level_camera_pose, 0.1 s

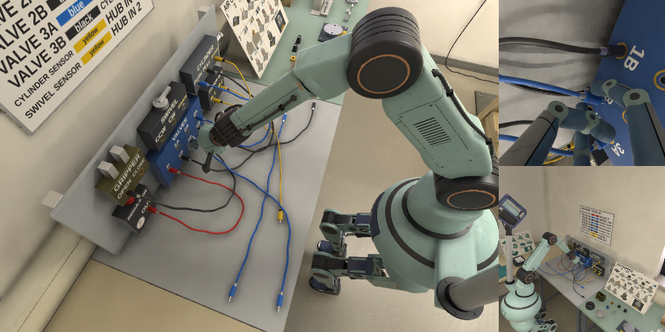R -143 729 512, -44 82 37, -63 -57 52, 31, tips 0 28 103, 18 11 147, -18 10 147. Base. Camera 787, 1 86 51, 100 -1 0
R464682378456582537437443552031t500500500i500500500m500500500 B500500500

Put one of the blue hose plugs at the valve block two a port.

R464682378456582537437443552008i482490490m518490490
